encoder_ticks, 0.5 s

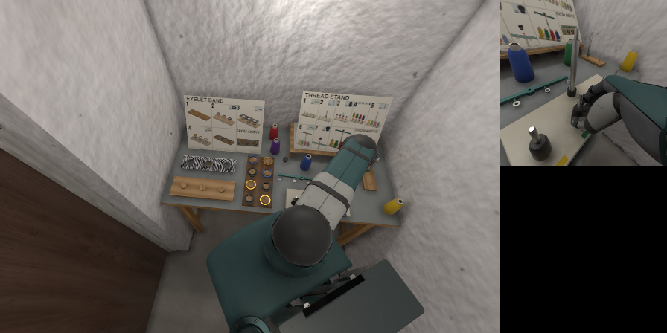R joints 65 97 113 -78 45, 238 -303 48, 52 -10 -85, -17 -98 1, 23, tips 16 28 124, 22 66 125, 4 66 125. Torso joints 917. Base. Camera 1 143 1073, 46 -23 -86, -44 -90 0
2790,3152,3337,1161,2566,23,16,28,124,22,66,125,4,66,125,917,0,0,2048

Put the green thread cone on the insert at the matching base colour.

2795,3145,3347,1157,2564,32,16,23,124,22,71,125,4,70,125,917,0,0,2048
